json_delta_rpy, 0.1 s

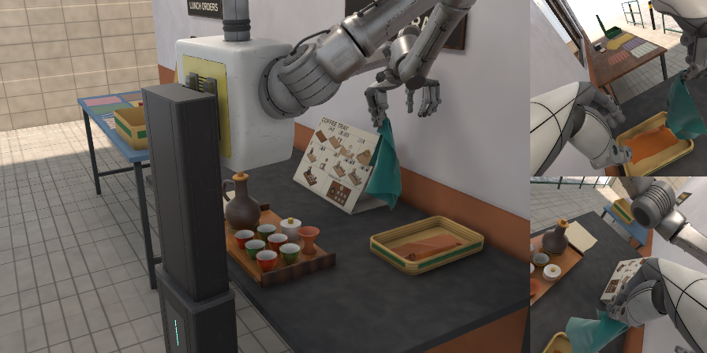R 490 -37 423, 9 -1 -100, 11 99 0, 0, tips 18 45 135, 26 52 135, 6 52 136, -11 51 132. L 671 -16 423, -17 2 -98, 11 99 0, 39, tips 14 -23 134, 25 -78 136, 7 -78 135, -11 -79 131. Base. Camera -575 -1086 828, 50 79 -36, 83 -55 -4

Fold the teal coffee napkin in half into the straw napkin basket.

{}
